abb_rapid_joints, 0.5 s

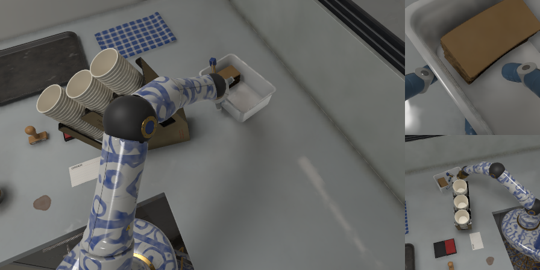R joints -7 45 -19 85 61 25 43, 742 -11 56, 60 13 -79, -3 -98 -19, 72, tips 0 -44 147, 38 22 147, -38 22 146. Torso joints 561. Base. Camera 114 -208 831, 48 20 -86, 35 -94 -3
MoveAbsJ [-7.4,45.2,-18.6,85.0,60.7,24.8,43.2], vmax, fine, tool0;
g_MoveTo 72.1;
Set_thumb [0.0,-44.4,147.1];
Set_index [38.1,21.6,146.8];
Set_middle [-38.1,21.7,146.4];
Set_torso [561.2];
Set_base [0.0,0.0,0.0];

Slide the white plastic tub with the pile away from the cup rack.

MoveAbsJ [-5.8,51.1,-20.9,75.0,60.1,28.0,49.7], vmax, fine, tool0;
g_MoveTo 71.4;
Set_thumb [0.0,-43.9,146.1];
Set_index [38.1,21.6,146.9];
Set_middle [-37.8,21.7,146.3];
